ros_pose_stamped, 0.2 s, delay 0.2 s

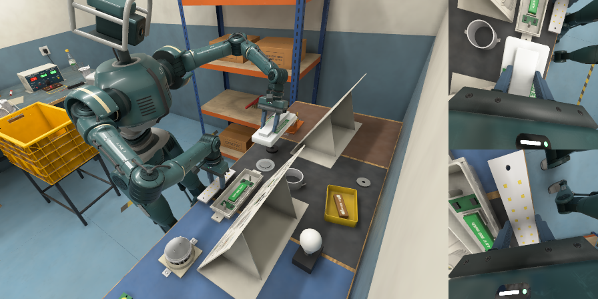R 351 -26 26, 0 1 -100, -99 17 0, 47. L 490 214 178, -6 -35 -94, -99 16 0, 43. Base. Camera 771 -630 754, -41 68 -61, 89 45 -10
right_pose: {position: {x: 0.3509, y: -0.0265, z: 0.0256}, orientation: {x: -0.646, y: 0.763, z: 0.002, w: 0.002}}
right_gripper: {position: 0.0471}
left_pose: {position: {x: 0.4903, y: 0.2137, z: 0.1782}, orientation: {x: 0.636, y: -0.751, z: 0.116, w: 0.136}}
left_gripper: {position: 0.0434}
base: {forward: 0.0000, left: 0.0000, turn_left: 0.000}

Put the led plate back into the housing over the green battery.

right_pose: {position: {x: 0.3685, y: -0.0253, z: 0.0772}, orientation: {x: -0.646, y: 0.764, z: 0.002, w: 0.002}}
right_gripper: {position: 0.0371}
left_pose: {position: {x: 0.4901, y: 0.2138, z: 0.1787}, orientation: {x: 0.636, y: -0.751, z: 0.115, w: 0.135}}
left_gripper: {position: 0.0335}
base: {forward: -0.0001, left: 0.0000, turn_left: 0.000}
